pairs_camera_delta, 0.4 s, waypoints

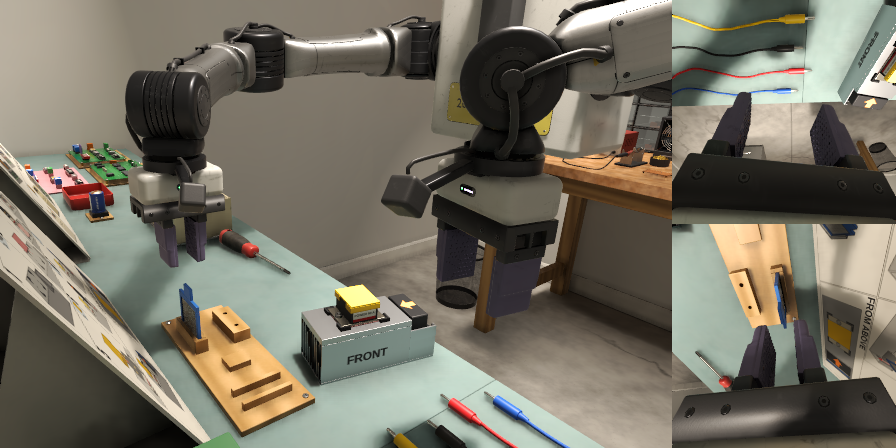R -188 32 585, -3 94 33, -80 17 -57, 22. L 129 51 426, -2 94 34, -41 -32 86, 60. Camera 368, 3 -94 -34

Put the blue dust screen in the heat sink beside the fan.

R: position x=+2 y=+9 z=+3 rotation rx=-0.1 ry=-0.2 rz=+0.1 | L: position x=+1 y=+0 z=+0 rotation rx=-0.2 ry=+0.3 rz=+0.5
